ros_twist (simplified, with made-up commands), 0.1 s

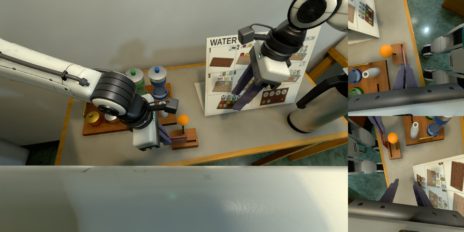R 417 -201 179, -3 13 -99, 99 -15 -5, 52. L 308 24 105, 4 -31 -95, -99 -12 0, 5. Base. Head 0 60. Camera 136 -1 556, 50 0 -87, 0 -100 0

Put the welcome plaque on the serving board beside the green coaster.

right_twist: {linear: {x: -0.036, y: 0.121, z: 0.004}, angular: {x: 0.34, y: 0.03, z: 0.63}}
right_gripper: {position: 0.052}
left_twist: {linear: {x: 0.057, y: 0.212, z: -0.003}, angular: {x: 0.00, y: -0.03, z: 0.05}}
left_gripper: {position: 0.000}
cmd_vel: {linear: {x: 0.000, y: 0.000}, angular: {z: 0.00}}
head: {pan: 0.00, tilt: 0.00}
